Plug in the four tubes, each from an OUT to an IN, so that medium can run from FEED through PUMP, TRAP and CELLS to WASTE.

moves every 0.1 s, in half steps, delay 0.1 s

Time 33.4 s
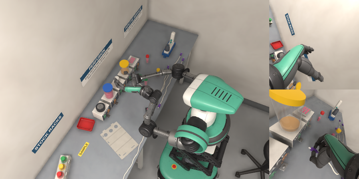C556 R496879522478597503547508588003t518534606i518558608m506545563r490543556l478542551e577839517 L480757448462483591590472533096t515512623i521394624m504394625r487393622l472396602e514843403

hold
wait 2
R488500513
R477504529499500502500
R477510541
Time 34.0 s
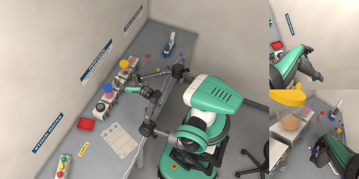C556 R495879523478597503547508588003t518534606i518558608m506545563r490543556l478542551e576839516 L480757448462483591590472533096t515512623i521394624m504394625r487393622l472396602e514843403

R486514548501500502500
R495520551
R501526546501502502500
R500530534
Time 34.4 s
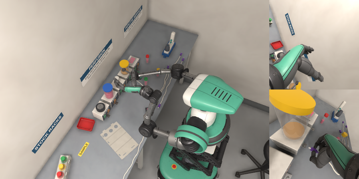C556 R492882532477597503547509588003t518534606i518558608m506545563r490543556l478542551e576839516 L479757448462483591590472533096t515512623i521394624m504394625r487393622l472396602e514843403

R498528520
R500518508t499508496i503489492
hold
hold
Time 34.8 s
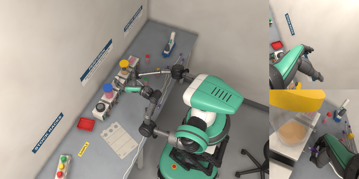C556 R492888537476597503548509587003t518534606i519558608m506545563r490543556l478542551e576840516 L480757448462483591590472533096t515512623i521394624m504394625r487393622l472396602e514843403

Rt500510495i498489493
Rt501511494i497489493
Rt502512494i499488493
Ri502487492
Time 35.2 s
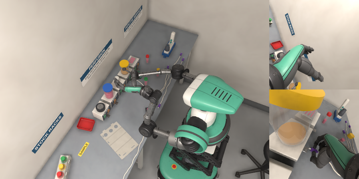C556 R492888537476597504548509587003t517534606i520558607m506545563r490543556l478542551e576840516 L480757448462483591590472533096t515512623i521394624m504394625r487393622l472396602e514843403

Rt501511494
Ri503488492
R498500501499500498500t500510495i502489493
R494500505496504493500
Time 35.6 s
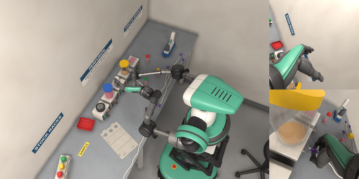C556 R492888537476597504548509587003t518534607i518557607m506545563r490543556l478542551e576840516 L480757448462483591590472533096t515512623i521394624m504394625r487393622l472396602e514843403

R494500505494508492500
hold
hold
hold
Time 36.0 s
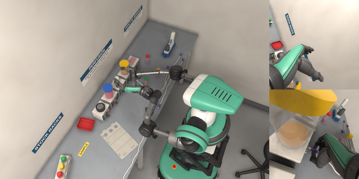C556 R491888538480598501551509585003t517534607i518557607m506545563r490543556l478542551e573839513 L479757448462483591590472533096t515512623i521394624m504394625r487393622l472396602e514843403

hold
hold
R493498502500494500500
R490498505500490500500
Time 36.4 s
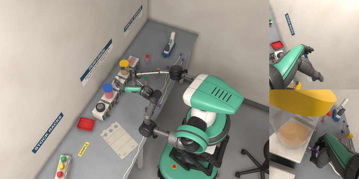C556 R491888538480598501551509586003t517534607i519557607m506545563r490543556l478542551e573839513 L480757448462483591590472533096t515512623i521394624m504394625r487393622l472396602e514843403

R488496505500492500500
R490498505
R490498505
R493500504
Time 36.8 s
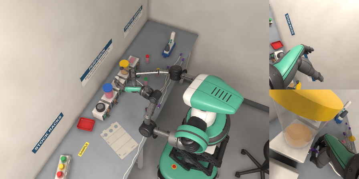C556 R489888539480598500547509588003t517534607i519557607m506545563r490543556l478542551e572838512 L480757448462483591590472533096t515512623i521394624m504394625r487393622l472396602e514843403

R495500503495500503500
R497498503493500504500
R497498503502500501500
R495498503512500495500t502513493i503487492r500500501
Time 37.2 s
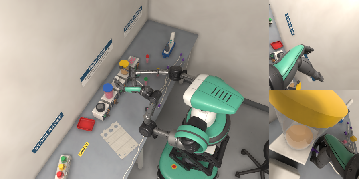C556 R488888540479598497547512587003t517534607i519558607m506545563r490543556l478542551e571838511 L480757448462483591590472533096t515512623i521394624m504394625r487393622l472396602e514843403

R494498500505500497500t504522485i505479484m500500501l501499501
R493500502493500504500t505529478i507474477
R491500503488502507500
R490500505490504505500t505531477i507472476r500500499l500501500
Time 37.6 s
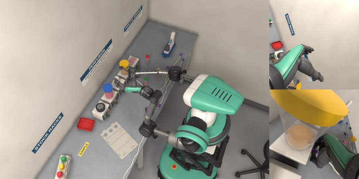C556 R487888540479598498547512587002t517534606i518558607m506545563r490543557l479541552e570837510 L480757448462483591590472533096t515512623i521394624m504394625r487393622l472396602e514843403

R484498506500504500500t505530477m500500499l500501499
R481498507510504495500
R479500508517502493500
R481500507515500492500i508470474
